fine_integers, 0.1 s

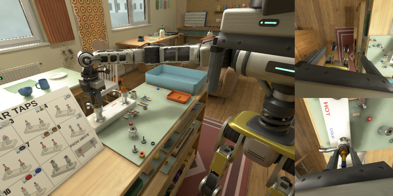R 461 -572 145, 0 0 -100, -36 93 0, 35. L 404 -1 390, 0 0 -100, 0 -100 0, 110. Base. Camera 649 60 513, -53 -68 -50, -78 63 -4
46150,-57187,14514,5671,-30898,-23,3465,40393,-90,38992,31407,23,17,11000,0,0,0

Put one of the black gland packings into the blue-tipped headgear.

46150,-57189,15614,5662,-30895,-39,3465,40394,-88,38991,31407,23,17,11000,8,-1,0
